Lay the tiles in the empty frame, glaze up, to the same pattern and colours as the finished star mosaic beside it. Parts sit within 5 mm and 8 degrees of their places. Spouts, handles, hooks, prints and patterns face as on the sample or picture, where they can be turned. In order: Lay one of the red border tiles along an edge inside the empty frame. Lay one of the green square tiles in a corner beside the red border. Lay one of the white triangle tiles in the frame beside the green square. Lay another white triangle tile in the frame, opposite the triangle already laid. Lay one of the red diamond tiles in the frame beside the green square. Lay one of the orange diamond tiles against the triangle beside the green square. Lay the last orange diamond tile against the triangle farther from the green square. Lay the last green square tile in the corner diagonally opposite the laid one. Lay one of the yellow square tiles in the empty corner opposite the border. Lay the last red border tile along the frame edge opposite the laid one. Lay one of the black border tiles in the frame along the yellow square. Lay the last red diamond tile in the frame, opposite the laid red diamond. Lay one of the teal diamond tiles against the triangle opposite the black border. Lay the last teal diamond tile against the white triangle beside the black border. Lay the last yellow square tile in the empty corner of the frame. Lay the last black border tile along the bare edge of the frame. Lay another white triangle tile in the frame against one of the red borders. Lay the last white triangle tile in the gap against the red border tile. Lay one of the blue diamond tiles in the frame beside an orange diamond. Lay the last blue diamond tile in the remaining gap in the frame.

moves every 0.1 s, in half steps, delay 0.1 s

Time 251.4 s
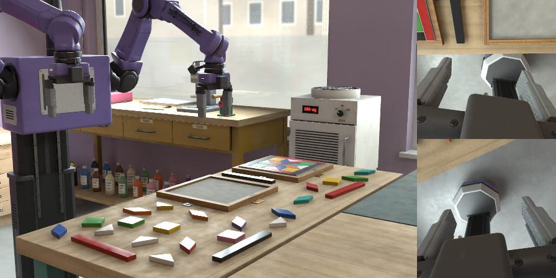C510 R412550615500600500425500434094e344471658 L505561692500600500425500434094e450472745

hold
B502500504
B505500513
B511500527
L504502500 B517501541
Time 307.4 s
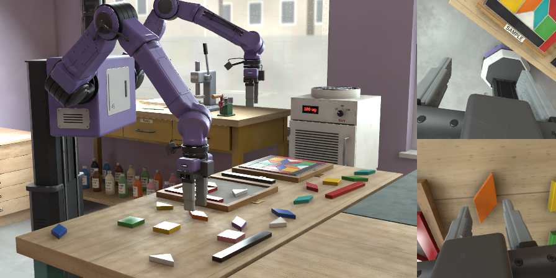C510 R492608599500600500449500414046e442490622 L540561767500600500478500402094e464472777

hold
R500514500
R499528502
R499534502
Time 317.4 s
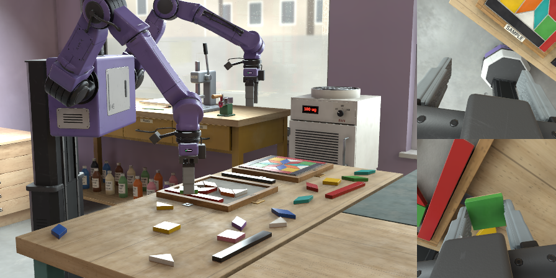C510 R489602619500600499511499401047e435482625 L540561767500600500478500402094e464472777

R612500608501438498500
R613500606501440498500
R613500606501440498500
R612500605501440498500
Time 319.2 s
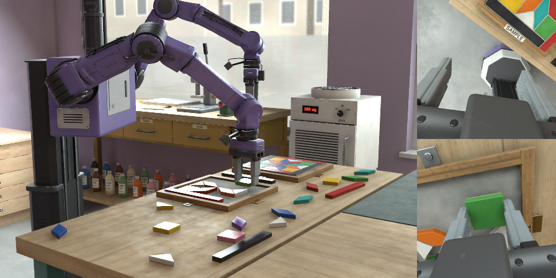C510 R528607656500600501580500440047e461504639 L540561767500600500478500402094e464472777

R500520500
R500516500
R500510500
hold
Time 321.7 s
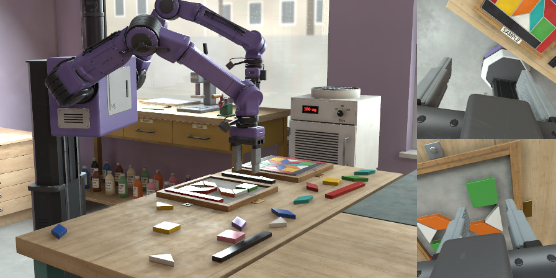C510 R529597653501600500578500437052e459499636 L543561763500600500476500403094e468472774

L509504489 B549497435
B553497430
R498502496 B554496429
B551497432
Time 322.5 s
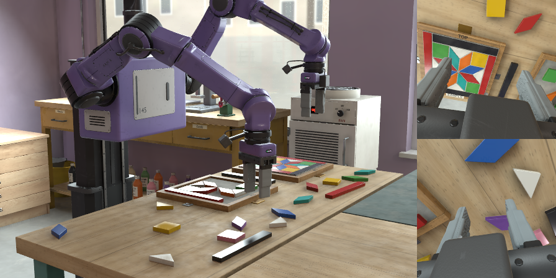C510 R531599593500600501551500414052e459499603 L584562691500600500443500418094e517473730

L495496511
R499494509
hold
hold
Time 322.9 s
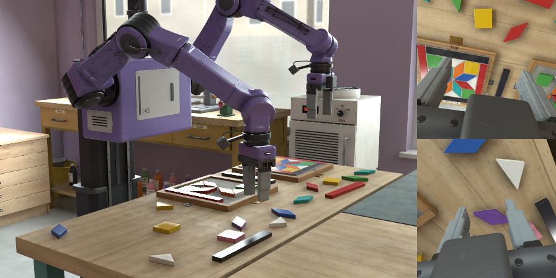C510 R530598589500600500548500412052e459499601 L586561685500600500440500420094e521473725

hold
hold
hold
hold
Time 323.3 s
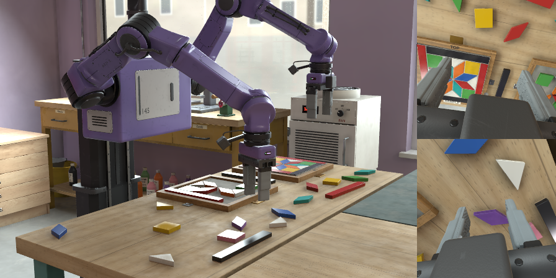C510 R530598588500600500548500412052e459500601 L586561685500600500440500420094e521472725

R483500497500494500508 L502516501500498500466 B500500500
R464502490500490500500 L508536498500494500500
R437506480500482500500 L515566495500490500500
R412506475500476500500 L520588494500488500500
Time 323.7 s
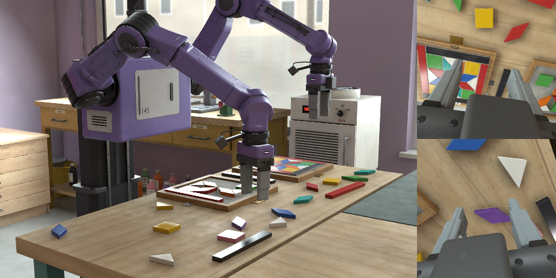C510 R528598588500600500550500413060e458499600 L586563685500600500441500419060e521473725

R391506471500472500500 L523606493500486500500
R378506470500470500500 L527620493500486500500
R372508469499470502500 L530628493498484499500
R368510467499470502500 L530632493498484499500
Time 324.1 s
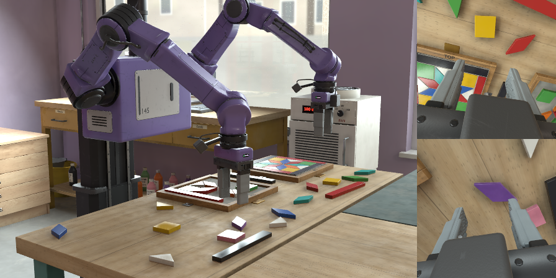C510 R513599584501600500561499421060e447494595 L590578684499600500447500415060e528479720

R368510467499470502500e390486466 L530628493499484497500
R368510467502468501500e386492468 L527618493501484498500
R373514470502468501500e389500470 L522598495501486498500
R384522472502470501500e402506476 L516576496
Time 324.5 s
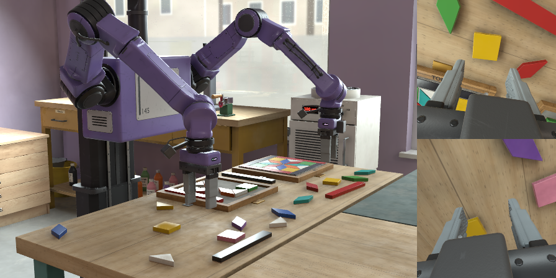C510 R493600578501600499573499431060e430491590 L595598683499600500454500411060e537491714

R410530478499474502500e428514480 L511548497498492499500
R436534487499478502500e457518483 L507526500498496499500
R463526492
R481516496 L502504501
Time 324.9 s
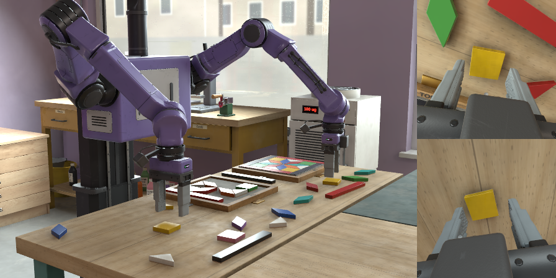C510 R478604574501600500582499443060e417492586 L597607682500600500458500409060e541497712

hold
hold
hold
hold
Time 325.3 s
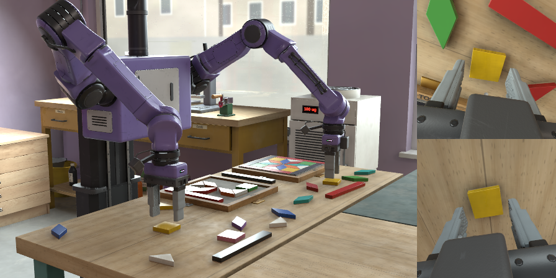C510 R476606574500600500584500446060e416493585 L597608682500600500458500409060e541498712

L500514500
L501530498
L500536500
L501530498
L500520500
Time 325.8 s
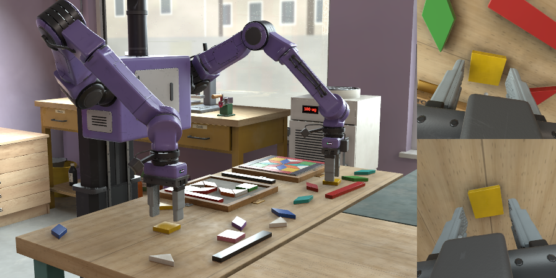C510 R476606574500600500584500446060e416493586 L597611682500600500458500409060e542500711

hold
hold
L500500500500500500483
L500500500
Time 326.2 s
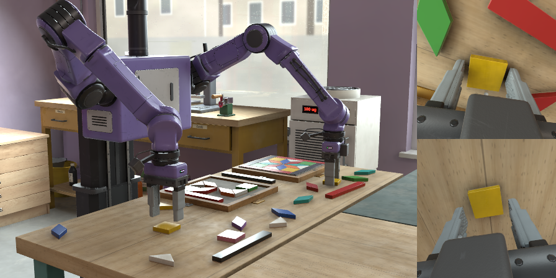C510 R476606574500600500584500446060e416493586 L597613682500600500458500409060e542501711

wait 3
L500500500500500500495
hold
hold
L499480502
L495460501500502500500
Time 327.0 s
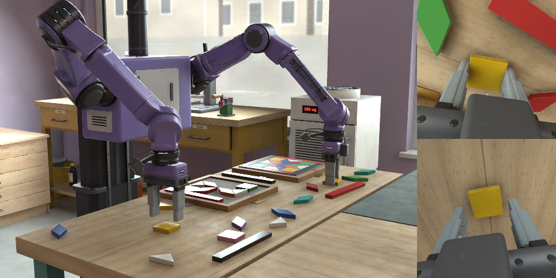C510 R476606574500600500584500446060e416493586 L597613682500600500458500409047e542501710

L472438500500514500500
L439430496500528500500
L402444492500548500500
L373464489500564500500
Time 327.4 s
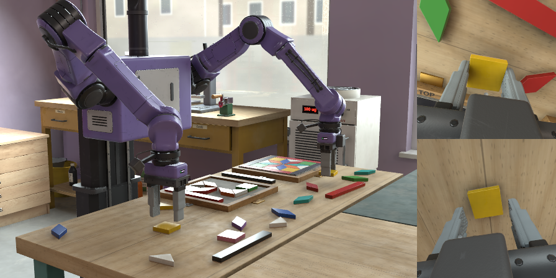C510 R476606574500600500584500446060e416493585 L592605681500600499451500413047e539495712

L356482487502576501500
L348494488502580501500
L343498489502582501500
L343500489502582501500
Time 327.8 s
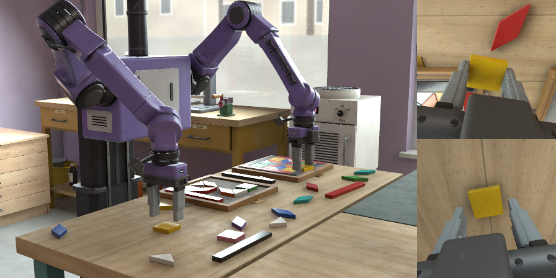C510 R476606574500600500584500446060e416493585 L571602679501600500422500438047e530484714

L343500489500584500500
L343500489499584502500
L343500489499584502500
L343500489501582503500
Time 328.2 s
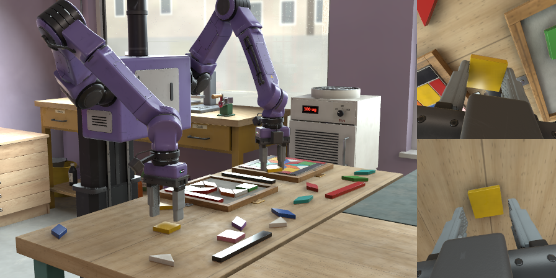C510 R476606574500600500584500446060e416493585 L547602677501600500403501477047e521477714

L343500489502582501500
L343500489502582501500
L352506490500582500500
L364512490499582502500
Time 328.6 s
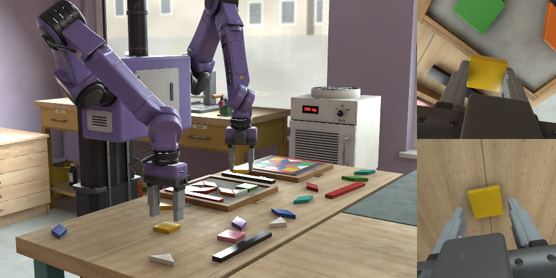C510 R476606574500600500584500446060e416493585 L523602675501600500402501521047e511473713

L392522493499572502500
L420530493501560503500
L453526497501538503500
hold
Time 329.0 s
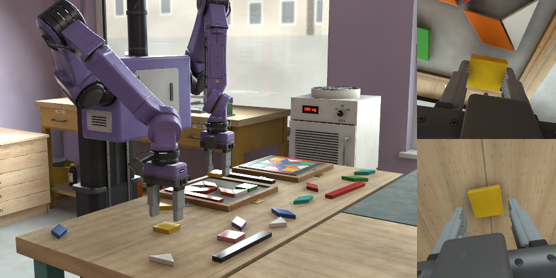C510 R476606574500600500584500446060e416493586 L506605674501600500417500555047e505473709

L489506498499508502500
hold
hold
hold
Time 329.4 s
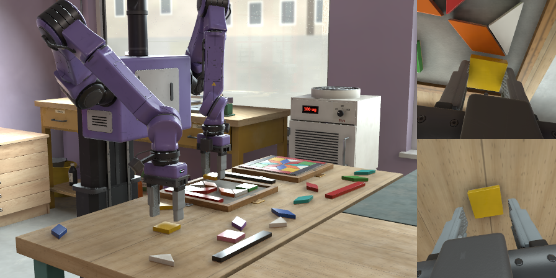C510 R476606574500600500584500446060e416493586 L504607674500600500420500560047e505474707

L502506501
L501512503
L501518503
L501520503
L500520500
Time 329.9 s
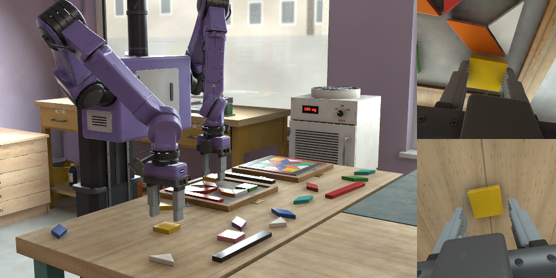C510 R476606574500600500584500446060e416493586 L504608674500600500420500560047e505475706

L500516500
L500510500
hold
hold
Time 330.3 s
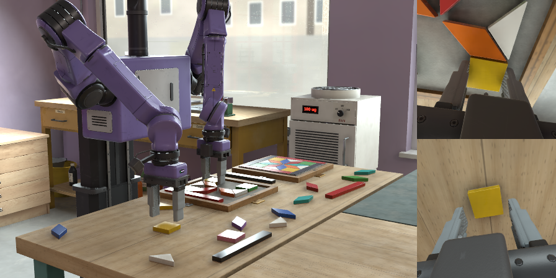C510 R476606574500600500584500446060e416493586 L504611674500600500420500560047e505477703

hold
L500500500500500500510
L500500500500500500505
hold
hold
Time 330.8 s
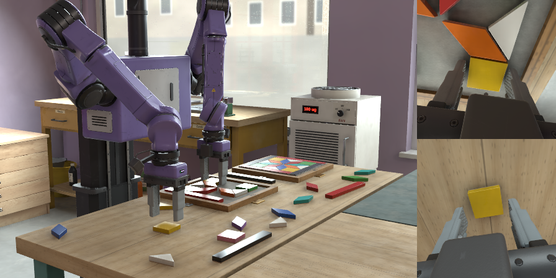C510 R476606574500600500584500446060e416493586 L504611674500600500420500560056e505477703

L500496500
L502482501
L507464500
L534452495
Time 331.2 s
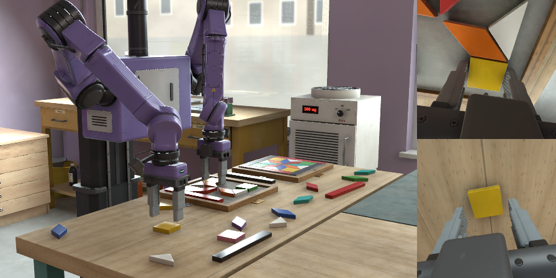C510 R476606574500600500584500446060e416493586 L504610674500600500420500560052e505477703

L563448489500502500484
L597460482
L621476478500504500500
L636490477
